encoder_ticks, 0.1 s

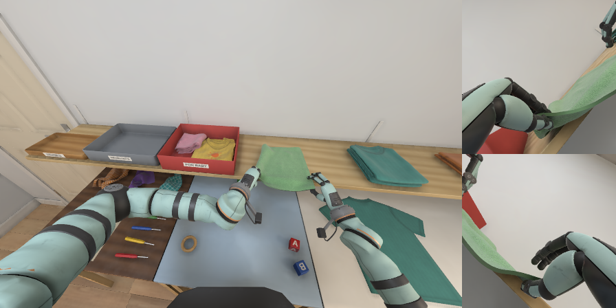R joints -14 33 -3 119 16 0 16, 438 -291 349, 86 21 -46, 45 11 89, 26, tips 13 19 104, 18 57 105, 4 59 105. L joints 60 25 -81 110 0 -80 114, 457 -96 363, 64 -34 -69, -61 33 -72, 0, tips 13 -31 106, 19 -43 106, 7 -41 107. Torso joints 412. Base. Head 0 40. Camera 81 -1 793, 76 0 -65, 0 -100 0
1889,2425,2017,3403,2229,2048,2234,26,13,19,104,18,57,105,4,59,105,2736,2335,1132,3296,2043,1143,3340,0,13,-31,106,19,-43,106,7,-41,107,412,0,0,2048,2048,2504

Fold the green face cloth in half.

1884,2417,2016,3392,2215,2090,2219,23,13,21,104,18,57,105,4,58,105,2736,2335,1132,3296,2043,1143,3340,0,15,-58,95,16,-28,99,4,-31,101,412,0,0,2048,2049,2503
